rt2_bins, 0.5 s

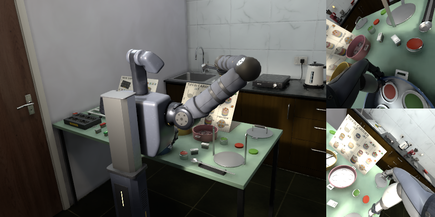R 463 -270 324, 0 0 -100, 100 0 0, 96, tips 15 -12 123, 21 106 124, 4 106 125, -13 107 122, -28 104 102. L 321 17 32, -11 12 -99, -68 72 17, 0, tips 15 -40 124, 24 -52 126, 6 -52 124, -9 -40 59, -21 -39 54. Base. Camera -921 -722 764, 80 50 -33, 51 -86 -7

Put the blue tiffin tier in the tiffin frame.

0 128 128 128 128 128 128 0 128 128 128 128 128 128 128 128 128 128 128 128 128 128 128 168 154 184 129 128 160 255 128 128 128 128 128 128 128 128 128 127 127 127 128 127 126 128 128 128
